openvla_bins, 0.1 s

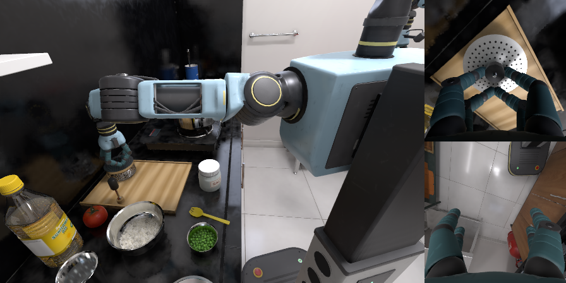R 663 -283 755, 5 84 54, -98 15 -16, 112, tips 19 -66 131, 19 66 131, -19 66 131, -19 -66 131. L -362 80 760, 3 84 54, 71 -40 58, 24, tips 19 19 129, 19 -21 130, -19 -6 125, -19 4 125. Base. Camera 535, -5 -84 -54

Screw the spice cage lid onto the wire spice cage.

128 128 128 128 128 128 255 128 128 128 128 128 128 128 128 128 128 128 128 126 129 127 130 159 148 21 128 128 128 128 128 128 128 128 128 128 128 128 128 128 128
